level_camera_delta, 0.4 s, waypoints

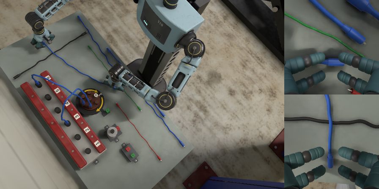R -388 1219 714, 0 100 0, -67 0 -74, 20, tips 19 -18 109, 19 18 109, -19 19 109, -19 -18 109. L 48 1245 476, 0 100 0, 94 0 -35, 19, tips 19 18 109, 19 -18 109, -19 -18 109, -19 18 109. Base. Camera 1263, 16 93 32, 98 -17 0

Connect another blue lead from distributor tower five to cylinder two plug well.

R500500500500500500501t500500500i500500500m500500500r500500500 L488484506499441500501t500500500i500500500m500500500r500501500 B500500500
